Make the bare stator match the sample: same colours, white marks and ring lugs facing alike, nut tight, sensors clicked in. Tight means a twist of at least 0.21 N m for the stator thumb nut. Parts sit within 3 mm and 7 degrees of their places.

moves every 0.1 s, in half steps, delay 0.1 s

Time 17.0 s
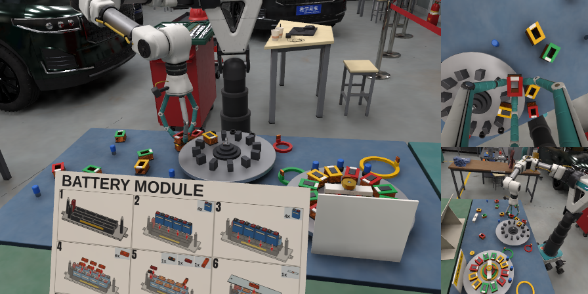C529 R470618481499600501473499596035t500476699i522512699m480512699e403519532

R577496416497536500500
R556502440499526499500
R534502464499516499500
hold
R506498494
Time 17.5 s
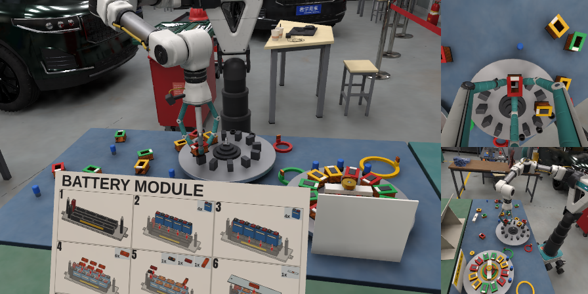C529 R481618468500600501491499600035t500476699i522512699m480512699e416521524

R503496500497500500500
hold
hold
R503508503499500501500
R503520503
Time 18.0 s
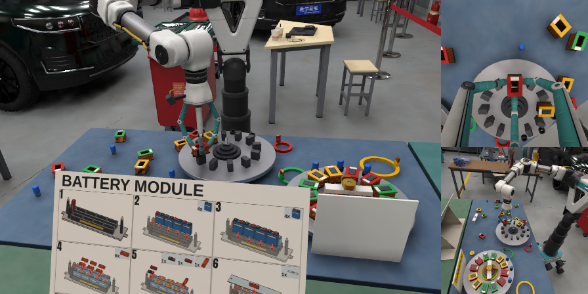C529 R481618467500600500491500600035t500476699i522512699m480512699e416521524

R503532503500502503500i490491496m506496498
R503534500499502504500
R504534501
R504530501499500504500t500505499i493494498m505497499
Rt500502500i498498500m502499500
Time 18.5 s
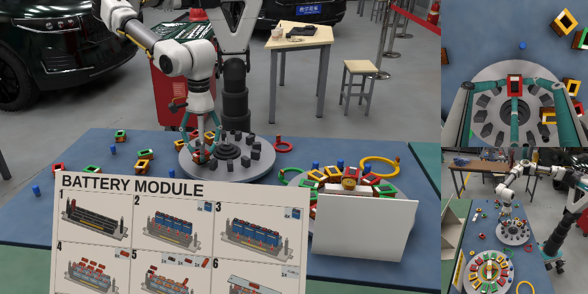C529 R481626467497600499492501600035t500476699i522512699m480511699e419524522

Rt500499500i501500500m499500500
Ri501501500m499501500
Rt500498500i501501500m498501500
Rt500498500i502501500m498501500
Rt500497500i503501500m497502500
Ri502501500m496502500
Rt500498500i501501500
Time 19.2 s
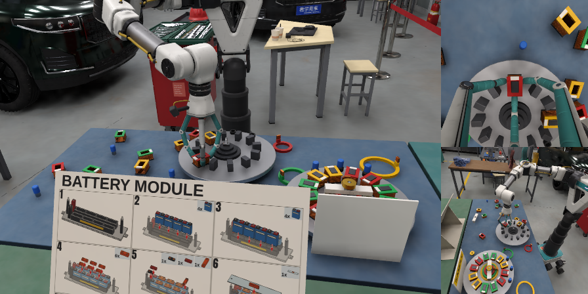C529 R481627467497600499492501600044t500472699i526514699m477514699e419525522

R501488501t500498500m498501500
R501472501m499501500
R487458513t500495500i504502500m496502500
R461450532e449470528
R426460556501500499500e417468547
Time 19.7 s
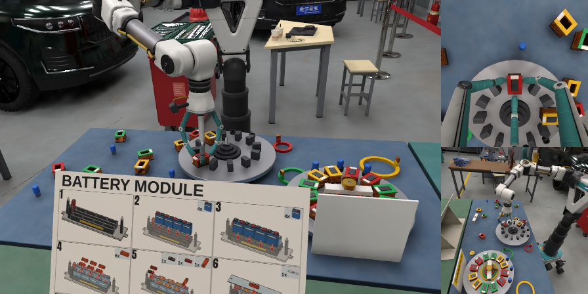C529 R480623468497600499492501600052t500467699i528516699m472516699e416522524

R394478575
R376496591
R367506596501500499500
R366510600
R366510600501498499500
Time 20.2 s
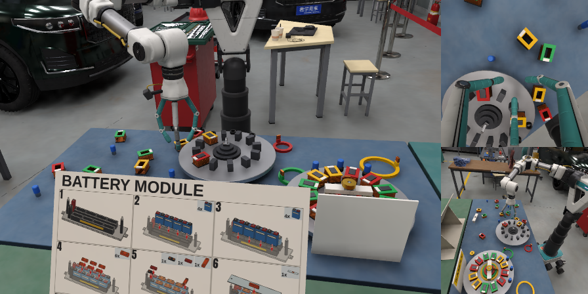C529 R460620482498600499492501600056t500465699i530517699m471517699e397518537

R367510599
R367510599e402514637
R367510599503500500500e413518646
R366508597e423520653
R370510596504500499500e436526655
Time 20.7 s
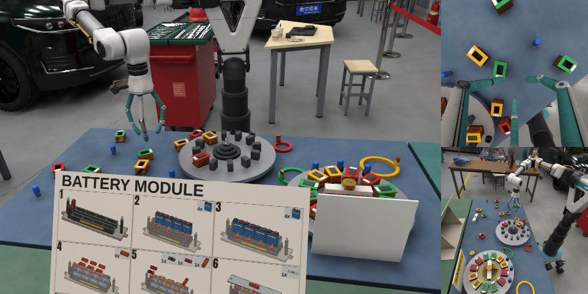C529 R428623505499600499491501600056t500465699i530517699m471517699e371522572

R377508589
R399508577
R423504559
R453502538500498500500
R477500520
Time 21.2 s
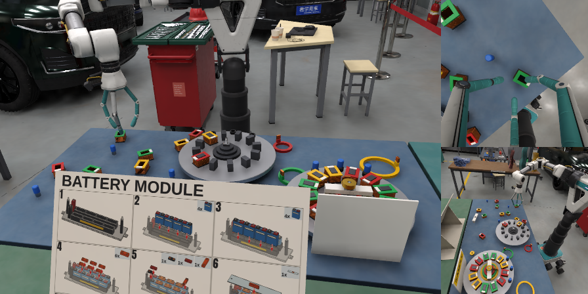C529 R406624521500600500491500600056t500465699i530517699m471517699e364527597

hold
hold
hold
R500518500
R500538500501502501500t500502500i498499500m502499500
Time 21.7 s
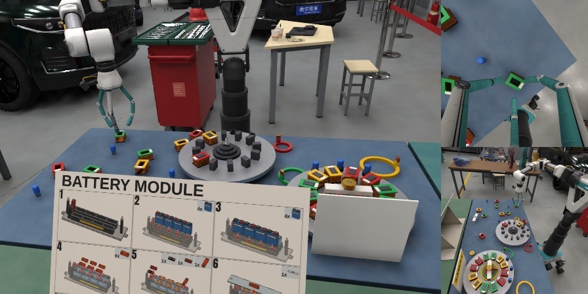C529 R404625523500600500490500599056t500465699i530517699m471517699e364528599

R500552500t500508500i493496500m507496500
R500550500t500511500i490494500m510494500
R501534501t500511500i490494500m510494500
Rt500501500i497499500m502499500
Rt500503499i493497498m507497498
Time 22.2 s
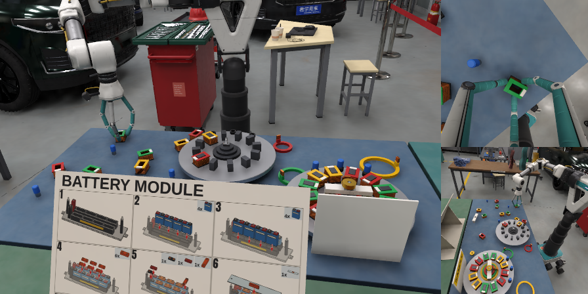C529 R403634523500600501491499600036t500476699i522512700m478511700e365528595

Rt500505498i490496497m509496497
Rm509497497
Ri491497497
R501494501
R501484501
R501466501
R501448501
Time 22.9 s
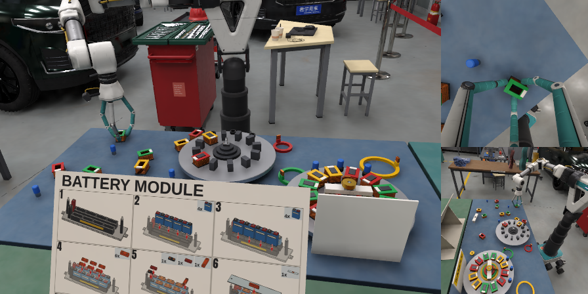C529 R403634523500600501491499600035t500476698i521511699m479511699e365528596

R516438493499492501500
R540436481500478500500i490497498m509498498
R573446460500458500500
R602462442500440500500i490497497e524470396
R622476431500428500500e535466367
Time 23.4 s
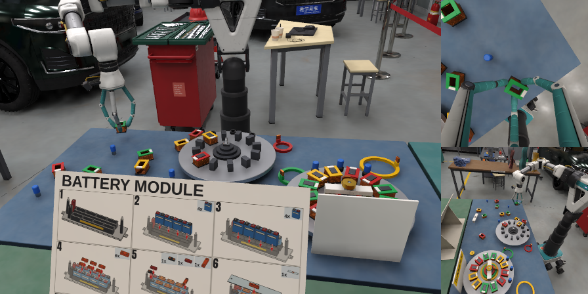C529 R410622518500600500476499597035t500477698i522512699m479512699e366525588

R632484424500422500500t500503499e551466358
R635488424500420500500m510497497e560472361
R635488424500420500500
R637488425501420499500i490497497
R637488425500420497500
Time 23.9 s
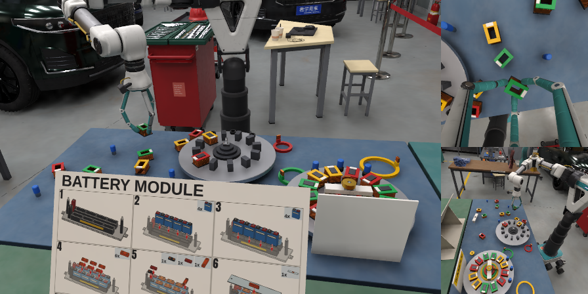C529 R434620503499600501432499573035t500477698i521512699m479512699e376519563

R635488424500418497500
R635488424499418499500e597494394
R630490427499422499500
R621492432499428499500
R600496445499442499500
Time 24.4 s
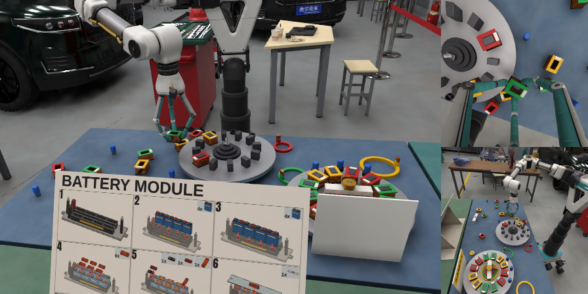C529 R464618485499600501401499517035t500477698i521512699m479512699e400518534

R574500461499456499500i489498497
R544502476499474499500
R521502490499486499500
hold
Ri490497497m511497497
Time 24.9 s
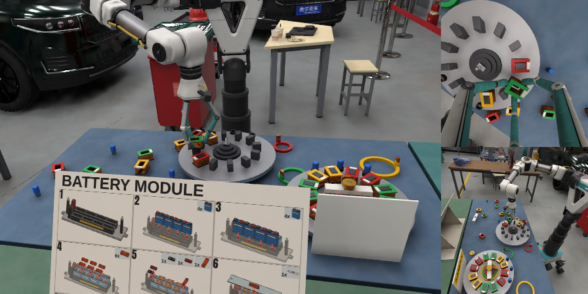C529 R477619478499600501400500492035t500477698i521513699m479512699e409520528

R503496503
hold
Rt500502500
R503500503497498503500m511498497
R504506504497496506500
R504520504
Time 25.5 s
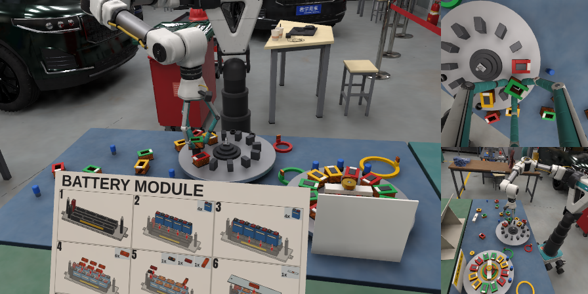C529 R477619478499600500400499491035t500477698i521512699m479512699e409520528

R504532504
R501540504i489497497
R500540503i492498498m508498498
Rt500501500i497499500m503499500
Rt500499500i501500500m499500500
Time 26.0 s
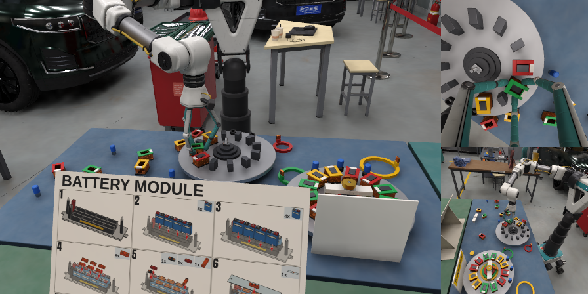C529 R477626478497600500401497490036t500477699i522513699m479512699e411523527

Rt500498500i501501500m499501500
Rt500497500i502501500m499501500
Rt500497500i502501500m498502500
Rt500497500i502502500m498502500
hold
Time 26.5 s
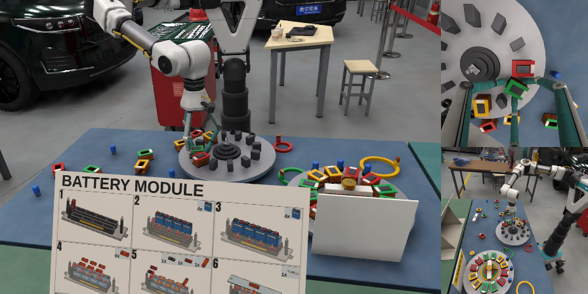C529 R477627478497600500401497489044t500472699i525515699m476515699e411523527

Rt500498500i501501500m498501500
R503488503t500498500i501500500
R503474503i501500500
R493458515500508500500t500495501i504502500m496502500
R471450539499524499500
R445460570499544499500e426468553
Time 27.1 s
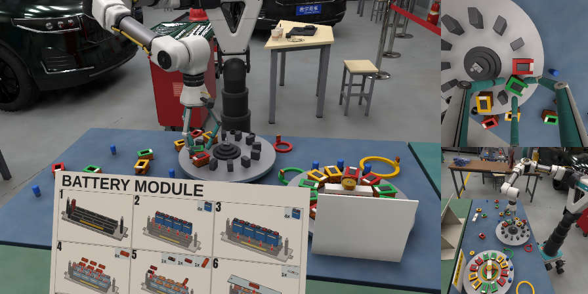C529 R475622480498600500400498494053t500467699i528516699m471517699e408521529

R421482600500562497500
R411504612500570497500
R411524615500570497500
R427528597501560499500
R445526576501546499500
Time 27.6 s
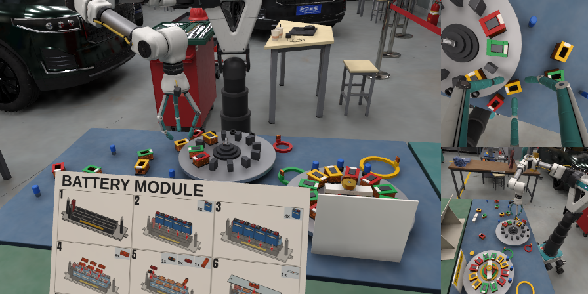C529 R460622499500600499406500535055t500466700i529517699m471517699e391518542

R467518546503530500500
R486508525
hold
hold
R501498501
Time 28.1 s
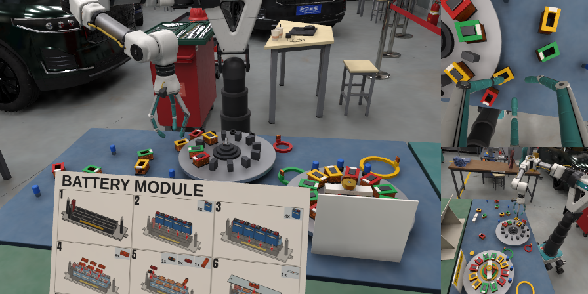C529 R454625508500600500414500551055t500466700i529517699m471517699e384521551

hold
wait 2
R501512501
R501526501497500500500
R501536501
R500536503
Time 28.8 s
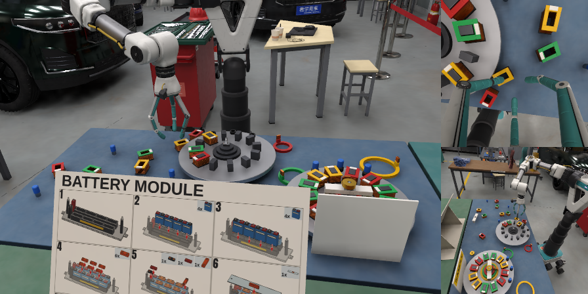C529 R454628507500600500414500551055t500466700i529517699m471517699e384522550

R491524508
R480512514500500500500e486504520
R470502521e474498534
R464498524e470498541
R463498525e471504542
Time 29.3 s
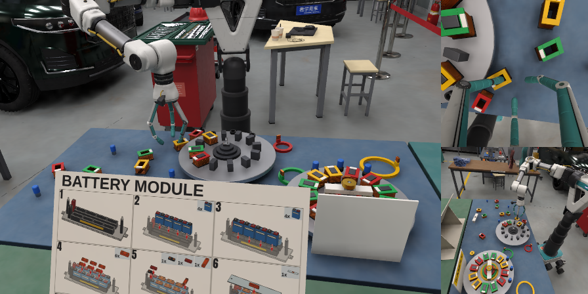C529 R450632509500600499414500551056t500465700i529517699m471517699e381523554

R466496522e471504542
R477484517e477494534
R491472508
R516458493500502500500
R534456481500506500500
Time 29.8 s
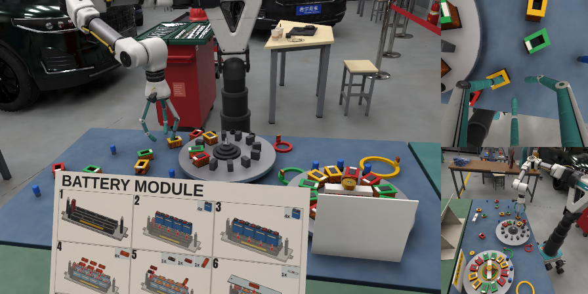C529 R445630513500600499414500551055t500465700i529517699m471517699e378522559

R544468474500508500500
R541484474
R528494483500504500500
hold
hold
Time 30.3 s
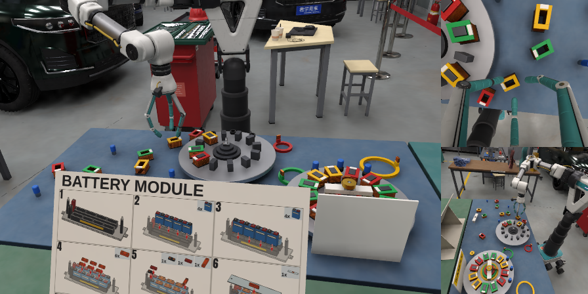C529 R451625508500600500416500554055t500465700i529517699m471517699e382520553

hold
R508518506500508500500
R514536506501514501500t500503500i498499500m502499500
R514552506501514501500t500509500i493496500m507496500
R508550503t500512500i490494501m510494501
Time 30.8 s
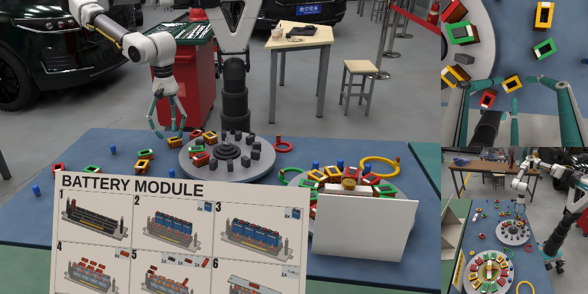C529 R453629508500600500419500558053t500467700i528516699m471517699e384522550

R504536504t500512499i490494500m510494500
Rt500500499i496498500m504497500
R501506504t500503499i496498498m504497498
Rt500507498i491495497m509493497
Rt500511498i490495497m510493497
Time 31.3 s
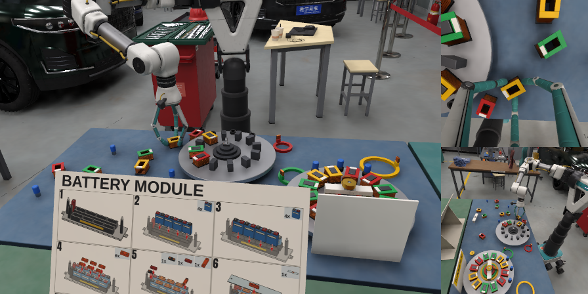C529 R453635508500600500420500560036t500475699i521512699m479513700e385524549

hold
R501494504t500509498i491495497m510492497
R501484504
R501466501
R503448500
R517436500500490500500e499472504
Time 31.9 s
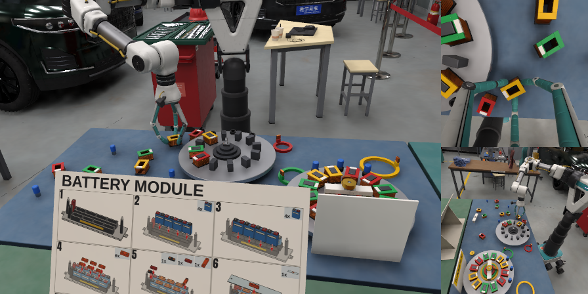C529 R453631508500600500420500560035t500477699i520512699m479513700e384523551

R540432498500468500500e513466485
R575436491500440500500
R610450487500412500500
R633462485500394500500m510491497
R644474485500384500500
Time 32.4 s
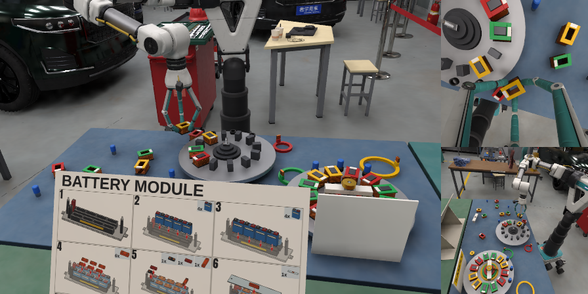C529 R469619506500600500402500520035t500477699i520512699m479513700e393517540

R640482486500386500500e604496418
R630490487500394500500e601498429
R608496490500412500500e583498447
R579502492499434499500
R548504495499458499500
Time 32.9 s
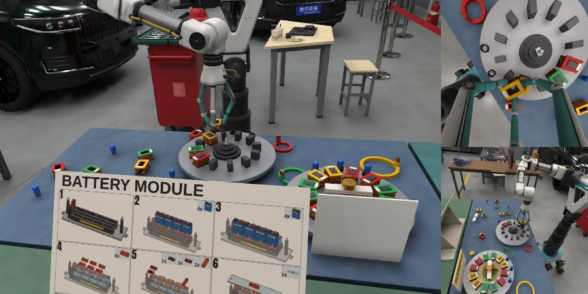C529 R493618503499600500411499454035t500476699i519512699m478513700e411516527

hold
Ri493494498m510491496
R503498503
hold
hold
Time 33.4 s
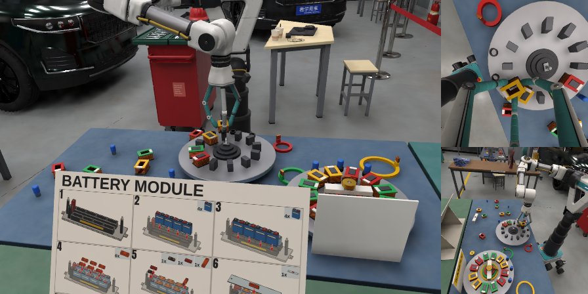C529 R497618502500600500418500443035t500476699i520511699m479512699e416517524

R503502503501500499500
R503508503
R503520503503500500500
R503532503
R503540503
R503540503t500506499i494496499m507493498
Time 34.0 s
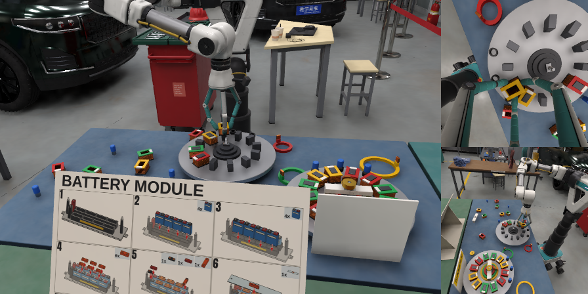C529 R497623502500600501418501443035t500476699i520511699m479512699e417520523

R503528503t500502499i498499499m502498499
R501512501t500499500i501500500m499500500
Rt500499500i501501500m499501500
Rt500498500i502501500m499501500
Rt500498500i502501500m498501500
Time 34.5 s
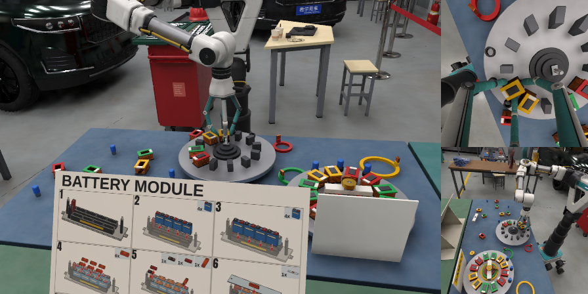C529 R497627502500600501418501443038t500474699i521512699m477513700e417522523

R503498503t500495500i504503500m496502500
Rt500496500i504502500
Ri503502500
R501488501
R501474501
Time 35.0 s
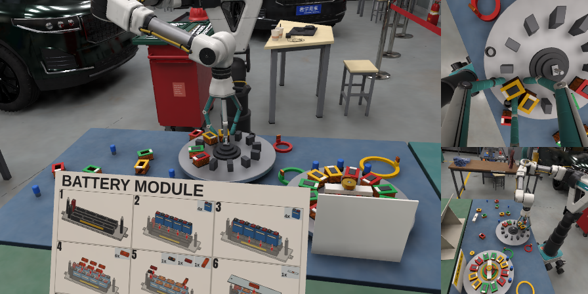C529 R497627503500600501418501443048t500469699i526515699m473516700e417522523

R490458510500508500500t500496500i504502500m497501500
R469452522500524500500
R439460540499544501500
R409482558499564501500e406480558
R399504565499572501500
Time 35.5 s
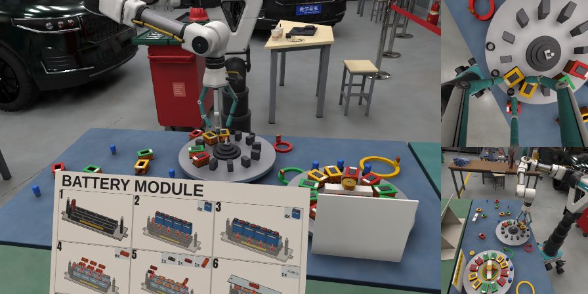C529 R489620508500600500408500461056t500465699i530517699m471517700e407518529

R403524564500572500500
R422530554500558500500
R442528540500544500500
R466518525500528503500
R484506513
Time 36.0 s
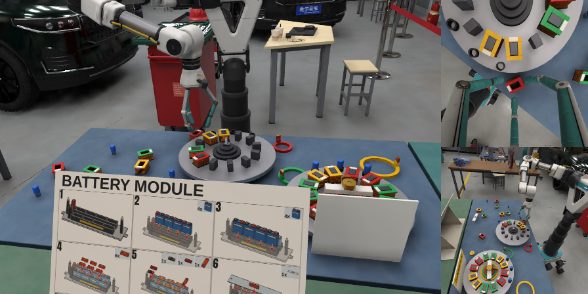C529 R472625518501600500400501500056t500465699i530517699m471517700e393520541

hold
hold
R503498503
hold
R503502503
R501518501
